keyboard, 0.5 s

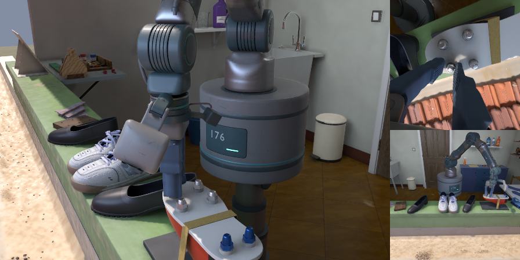R -43 324 619, 0 100 1, -12 1 -99, 24. Base. Camera 470, 0 33 95, 100 1 0

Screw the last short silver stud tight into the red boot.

> d10 w5 q64 l1
